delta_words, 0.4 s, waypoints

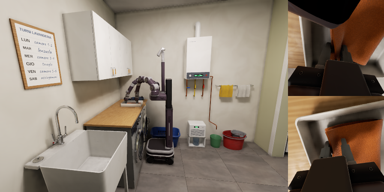R -345 572 2211, -26 95 16, 15 -13 98, 28. L -138 573 2182, -2 99 14, 16 -13 98, 28. Base. Camera 1484, -1 19 98, 100 3 0

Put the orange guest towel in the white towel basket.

R up 4 near 4 tipnear 2 open 6 L left 1 up 5 near 5 tipnear 3 open 6
